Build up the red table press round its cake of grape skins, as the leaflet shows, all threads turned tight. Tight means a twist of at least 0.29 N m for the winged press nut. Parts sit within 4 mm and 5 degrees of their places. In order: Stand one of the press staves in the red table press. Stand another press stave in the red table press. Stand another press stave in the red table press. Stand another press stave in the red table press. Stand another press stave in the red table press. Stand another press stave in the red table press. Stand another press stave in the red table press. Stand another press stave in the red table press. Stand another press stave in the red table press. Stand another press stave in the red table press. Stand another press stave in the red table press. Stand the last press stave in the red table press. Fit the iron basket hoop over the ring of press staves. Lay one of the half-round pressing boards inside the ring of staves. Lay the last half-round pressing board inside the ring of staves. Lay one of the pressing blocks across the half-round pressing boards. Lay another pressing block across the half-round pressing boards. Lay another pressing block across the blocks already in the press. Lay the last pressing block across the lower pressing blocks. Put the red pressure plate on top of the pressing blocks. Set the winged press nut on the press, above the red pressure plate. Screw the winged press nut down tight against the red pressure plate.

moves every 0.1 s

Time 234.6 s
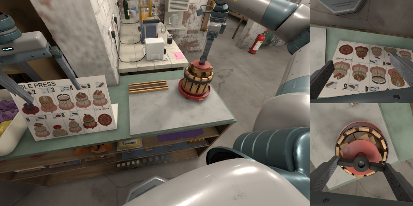C550 R570583406500600500546500589104e621534340 L416569321500600500410500457128e356515262

R499499498500548500500
R499499498500540500500
R499499498500525500500
hold
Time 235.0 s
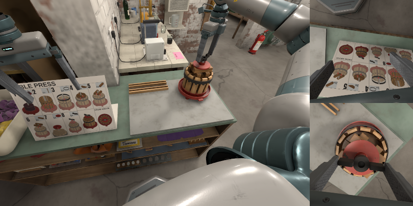C550 R570583406500600500578500563104e621535340 L416569321500600500410500457128e356515262

R499499498500504500500
hold
hold
hold
R499498498
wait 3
R499498498500500500500
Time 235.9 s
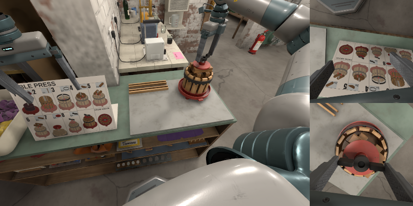C550 R570583406500600500579500561104e621535340 L416569321500600500410500457128e356515262

hold
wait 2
R499498498500500500521
hold
hold
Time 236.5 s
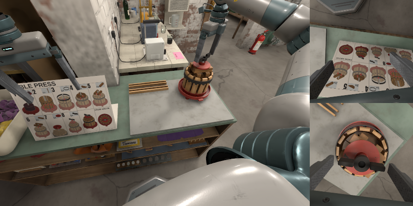C550 R569583406500600500579500561125e621535340 L416569321500600500410500457128e356515262

R500499499
hold
R500500499500486500500
R500500498500466500500
R500500497500447500500
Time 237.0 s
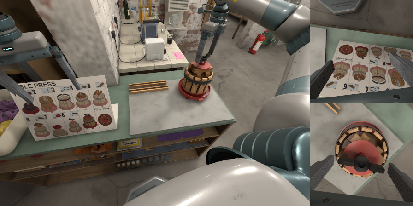C550 R570584406500600500570500572125e621535340 L416569321500600500410500457128e356515262

R500499497500436500500
R503499490500440500500
R511498475500458500500
R519498463500475500500e526506476
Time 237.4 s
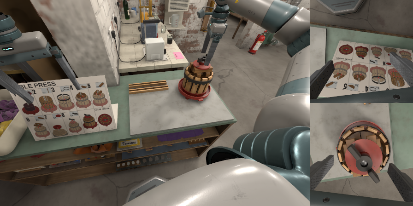C550 R571584403500600500511500599125e624537339 L416570321500600500410500457128e357515261

R527497460500484500500
R526496461500487500500
R519497461499487500500
R507498462499487500500
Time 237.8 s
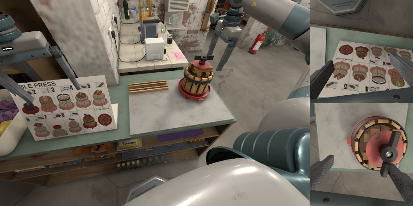C550 R579583390500600500493499600125e633540329 L416569321500600500410500457128e356515262

R494499465499486500500
R482499474500486500500
R473499486500486500500
R471499500499485500500
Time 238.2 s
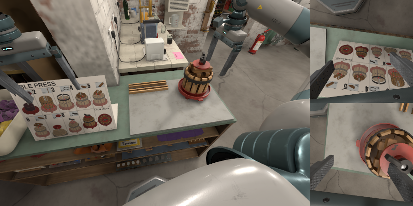C550 R575583381500600500477500597125e635541327 L416569321500600500410500457128e356515262

R473499515499485500500
R481500527499485500500
R493500536500486500500
R506500538501486501500
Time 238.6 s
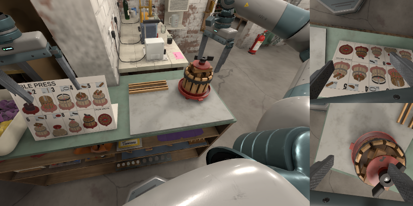C550 R568583389500600499461501592124e629538334 L416569321500600500410500457128e356515262

R521500537501486500500e492497508
R533500528501486500500e499498501
R542500517501486500500
R544499503501486500500
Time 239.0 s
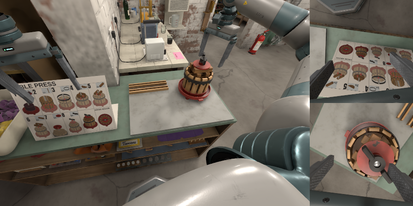C550 R577584399500600499446501584125e628538334 L416570321500600500410500457128e357515262

R541499489501486500500
R532499478501486499500
R520499469500486499500
R506499467500486499500
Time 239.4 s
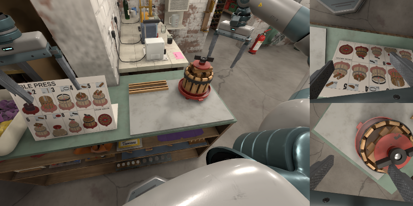C550 R589584394500600500433500574125e635541327 L416569321500600500410500457128e356515261

R491499471500486500500
R479499479500486500500
R470499492500486500500
R467499506500486500500
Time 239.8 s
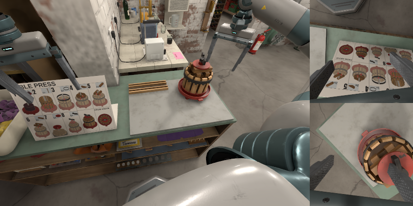C550 R584584387500600500422500562124e636542325 L416569321500600500410500457128e356515262

R470500520500485500500
R478500532500485500500e475487527
R489500540500485500500
R504499542500486500500
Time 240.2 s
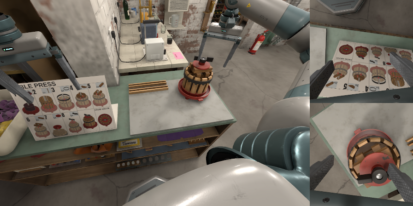C550 R576585397500600499412500547124e629539334 L416570321500600500410500457128e356515262

R518499540501486500500
R530500531501486500500
R538500520501486500500
R539500505501486500500
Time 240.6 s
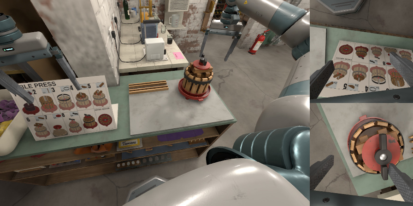C550 R584585408499600499405500532125e626538337 L416570321500600500410500457128e357515262

R536499490500486499500
R528499479501486499500
R515499471500486499500
R500499470500486500500
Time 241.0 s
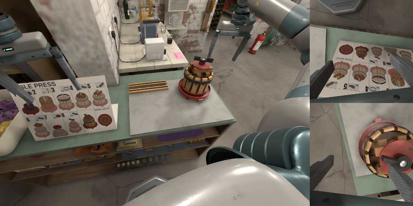C550 R594585404500600500401500516125e632541331 L416570321500600500410500457128e356515261

R485499473500486500500
R473499482500486500500
R464499494500486500500
R462499509500485500500e480489521
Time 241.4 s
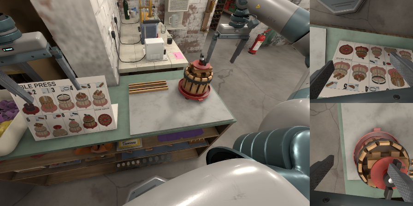C550 R588586398500600500400500500124e633541330 L416570321500600500410500457128e356516262

R464499522500485500500
R473499534500486500500
R485499541500486500500
R497500542500487501500
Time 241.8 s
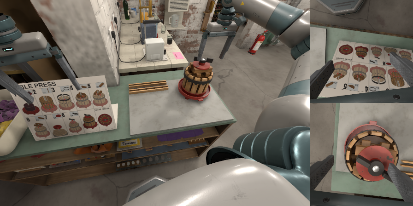C550 R578586408500600499402500483125e624537339 L416570321500600500410500457128e356516262

R506500534500489500500
R507500521501492500500
R500500504
R489502488
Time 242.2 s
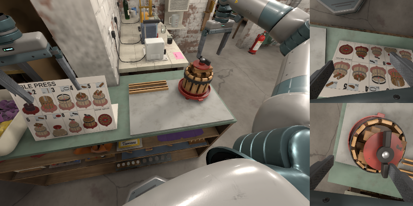C550 R580586416500600499404499472125e619536343 L416570321500600500410500457128e356515262

R478505474
R473506469
R476505471
R482503479
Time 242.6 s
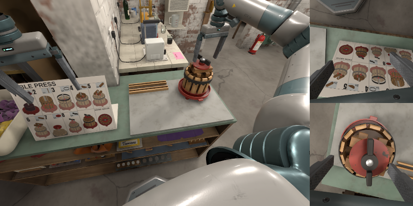C550 R572588408500600500404500472125e622538341 L416570321500600500410500457128e356515262

R490501488
hold
hold
hold
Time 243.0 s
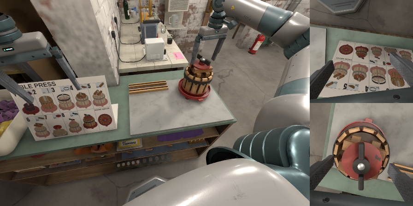C550 R570589406500600500404500472125e622538340 L416570321500600500410500457128e356515262

R499498498500496500500
R499497499500493500500
R499496499500490500500
R499496499500489500500
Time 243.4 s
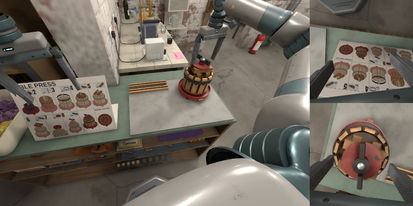C550 R570588406500600500407500464125e622538341 L416570321500600500410500457128e356515262

hold
hold
hold
R500499499500499500460
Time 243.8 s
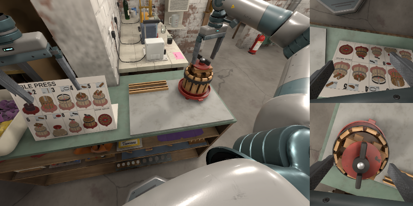C550 R570588406500600500409500460124e622538341 L416570321500600500410500457128e356515262

R500499499500500500460
R500499499500500500460e498496501
R500498498500500500460
R499498498500500500460
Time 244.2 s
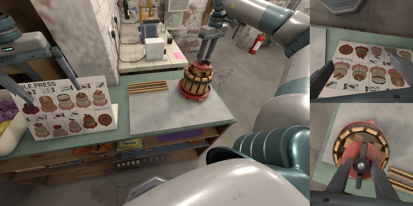C550 R570588406500600499409500459037e622537340 L416570321500600500410500457128e356515262

R499498498500500500460
R499499498500500500490
R499499498500500500490
R499499498500500500490
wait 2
R499499498500516500500
R499499498500532500500
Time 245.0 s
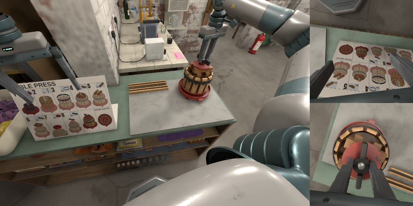C550 R570588406500600499407500463038e622537340 L416570321500600500410500457128e356515262

R499499498500544500500
R499499498500549500500
R499499498500550500500
R499499498500550500500e498496501
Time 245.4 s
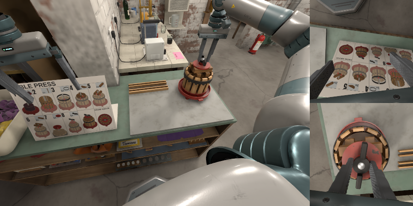C550 R570588406500600499401500516038e622538340 L416570321500600500410500457128e356515262

R499499498500550500500
R499499498500550499500
R499499498500550499500
R500499498500550499500
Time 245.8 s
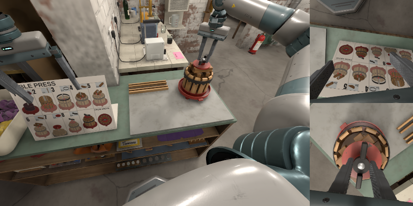C550 R570588406500600500426500567038e622536340 L416569321500600500410500457128e356515262

R500499498500549499500
R500499498500549500500
R500499498500550500500
R500499498500549500500e497498503
